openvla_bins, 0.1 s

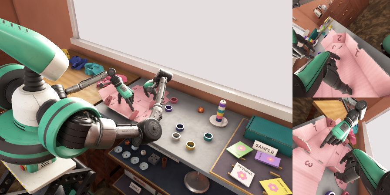R 29 -3 1254, 14 71 69, -76 -37 54, 17, tips 15 24 125, 15 70 126, 6 43 74, -10 40 65, -22 39 59. L -120 53 1306, 6 79 60, -76 -36 55, 73, tips 15 15 122, 15 -103 124, 7 -44 74, -10 -41 66, -22 -39 59. Base. Camera 1590, 0 -83 -56

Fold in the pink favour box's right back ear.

128 128 128 128 128 128 45 128 128 128 128 128 128 128 128 128 128 128 128 128 128 128 128 128 128 128 128 128 154 128 128 128 128 128 128 128 128 128 128 128 128 128 128 128 128 128 128
